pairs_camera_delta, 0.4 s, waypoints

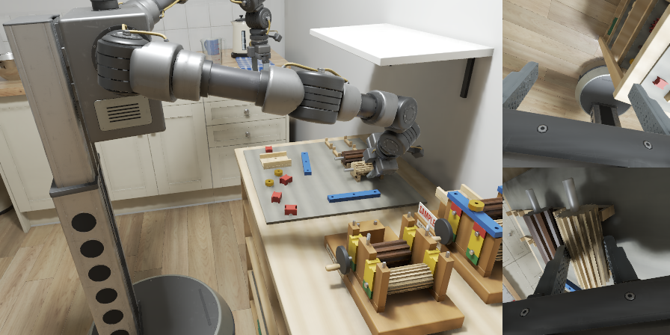R 349 -3 1113, -7 36 93, 15 93 -35, 43. L 36 -351 1443, 5 89 46, 32 42 -85, 110. Base. Camera 575, -5 -89 -46

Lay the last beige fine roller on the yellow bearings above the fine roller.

R: position x=-19 y=+8 z=-145 rotation rx=-2.7 ry=+3.8 rz=+3.7 grip=-10 | L: position x=+0 y=+0 z=+0 | base forward=+0 left=+0 turn_left=+0.0
